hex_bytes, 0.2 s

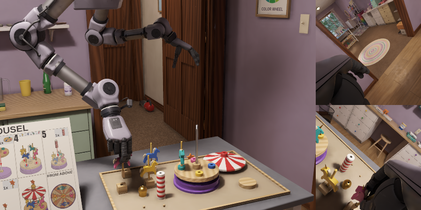R -124 484 1074, -4 100 6, 46 7 -88, 6, tips 15 35 124, 21 58 125, 5 56 125, -12 41 57, -27 39 53. L 131 302 1762, 7 100 0, -99 7 -7, 96, tips 15 12 123, 26 -105 124, 5 -106 125, -16 -106 122, -40 -102 103. Base. Camera 612, -1 28 96, 100 2 0

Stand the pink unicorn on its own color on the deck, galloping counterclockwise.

8937F676A8127CD644FFF800800800800800800800800800800800800800800800800800800800800800000800800800800800800800800800800800800800800800800800800
